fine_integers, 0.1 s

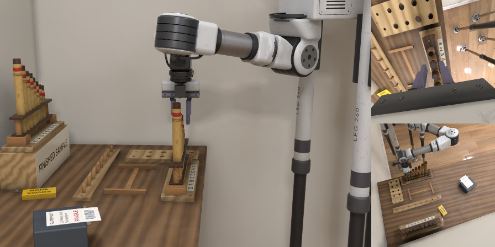R 479 -247 922, 0 -1 -100, -94 33 0, 31. Base. Camera 898 1299 1308, -26 -93 -24, -96 27 -1
47904,-24652,92162,18135,-25615,72,3093,0,0,0

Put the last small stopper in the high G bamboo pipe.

47653,-26336,92562,18136,-25623,73,3393,1,3,0
